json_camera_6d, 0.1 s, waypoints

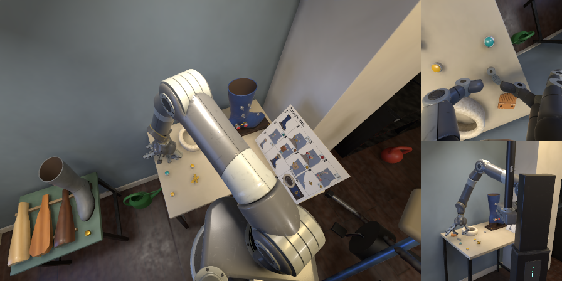R -236 89 1050, -6 49 87, -98 -18 3, 32, tips 0 -29 158, 30 121 160, 0 26 160, -30 124 157. Base. Head 5 59. Camera 1004, 0 -52 -86
{"arm": {"position": [-0.236, 0.089, 1.050], "rotation": [-0.174, 0.853, -0.493, -0.983, -0.182, 0.031], "gripper": 0.032, "thumb": [0.000, -0.029, 0.158], "index": [0.030, 0.121, 0.160], "middle": [0.000, 0.026, 0.160], "ring": [-0.030, 0.124, 0.157]}, "base": [0.000, 0.000, 0.000], "head": [0.087, 1.028]}

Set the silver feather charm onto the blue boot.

{"arm": {"position": [-0.238, 0.092, 1.054], "rotation": [-0.145, 0.849, -0.508, -0.989, -0.127, 0.071], "gripper": 0.031, "thumb": [0.000, -0.029, 0.158], "index": [0.030, 0.125, 0.156], "middle": [0.000, 0.026, 0.160], "ring": [-0.030, 0.123, 0.158]}, "base": [0.000, 0.000, 0.001], "head": [0.084, 1.026]}
